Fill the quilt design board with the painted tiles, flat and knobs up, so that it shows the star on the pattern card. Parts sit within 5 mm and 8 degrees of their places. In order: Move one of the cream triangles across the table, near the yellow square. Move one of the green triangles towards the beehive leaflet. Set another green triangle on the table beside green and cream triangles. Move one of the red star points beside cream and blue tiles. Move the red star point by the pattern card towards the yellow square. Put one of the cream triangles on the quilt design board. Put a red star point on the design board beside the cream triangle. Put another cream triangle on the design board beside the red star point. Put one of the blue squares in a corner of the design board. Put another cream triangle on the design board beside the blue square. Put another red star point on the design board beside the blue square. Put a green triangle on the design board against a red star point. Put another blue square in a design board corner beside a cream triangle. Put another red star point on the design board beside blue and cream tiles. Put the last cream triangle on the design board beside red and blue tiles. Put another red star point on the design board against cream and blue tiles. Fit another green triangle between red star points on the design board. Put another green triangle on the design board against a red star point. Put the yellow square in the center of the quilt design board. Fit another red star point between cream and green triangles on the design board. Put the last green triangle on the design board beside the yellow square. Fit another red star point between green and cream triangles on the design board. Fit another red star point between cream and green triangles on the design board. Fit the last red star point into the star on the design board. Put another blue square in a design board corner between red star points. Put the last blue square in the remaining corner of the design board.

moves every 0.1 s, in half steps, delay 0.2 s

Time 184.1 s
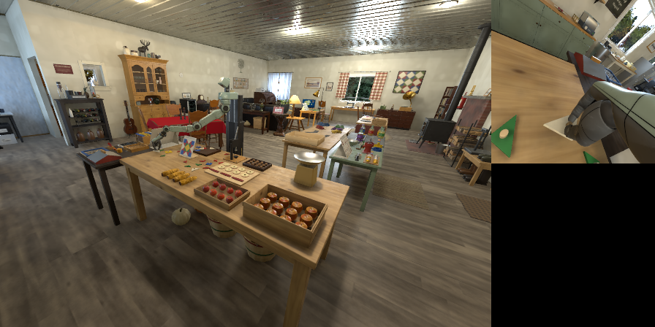C522 R250666766499600500406499466000t520542648i522569650m508553582r487548573e358612812

R547442517501502497500
R557462521
R566478526501502497500
R576492528
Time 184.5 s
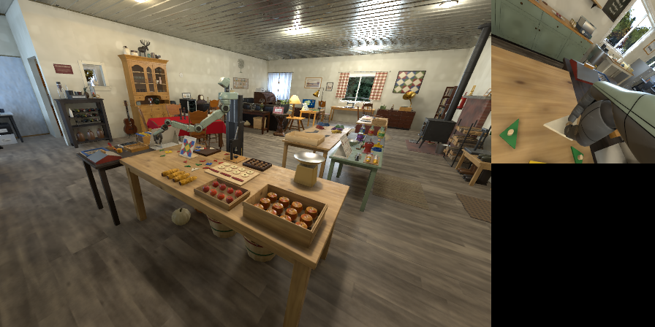C522 R258650769498600500406498467000t520542648i522569650m508553580r486549571e364620813

R586506532499502498500
R597516536501502497500
R599518537501502497500
R599518537501502497500
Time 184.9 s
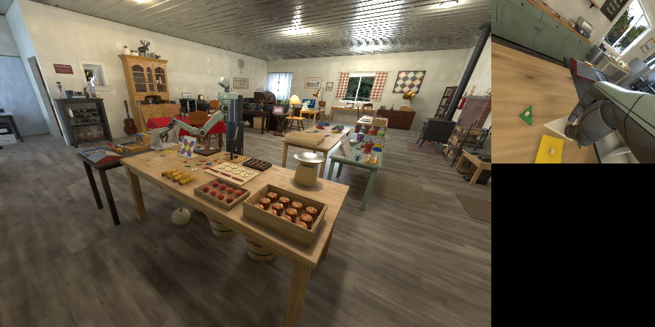C522 R275649775498600499405498469000t520542648i522569650m508553580r486549571e377635818

R602520538501504497500
R602520538
R600520539
R599518537501502497500
